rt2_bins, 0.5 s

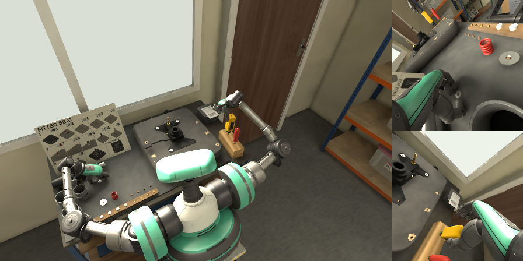R 491 -430 1014, -3 -14 -99, 99 -14 -1, 62, tips 15 9 124, 21 85 126, 4 86 125, -12 86 122, -28 87 110. L 605 298 765, 0 -4 -100, 13 99 -4, 13, tips 17 -27 106, 18 -66 108, 6 -43 75, -10 -40 66, -21 -39 60. Base. Camera -295 251 1914, 60 -38 -71, -52 -85 2

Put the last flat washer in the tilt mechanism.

0 128 128 128 128 128 128 90 128 128 128 128 128 128 128 128 128 128 128 128 128 128 128 128 128 128 128 128 128 240 128 123 128 128 132 128 128 128 128 128 128 128 128 128 128 128 128 128
